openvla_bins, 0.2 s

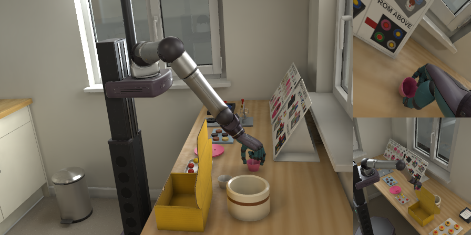R 324 187 1470, 10 94 32, 93 3 -36, 35, tips 15 11 125, 15 80 126, 6 43 74, -10 40 66, -21 39 60. Base. Camera 719, -10 -94 -32

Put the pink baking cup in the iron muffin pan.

128 127 128 128 128 128 51 128 132 127 129 125 127 128 128 126 128 128 126 128 128 126 128 128 128
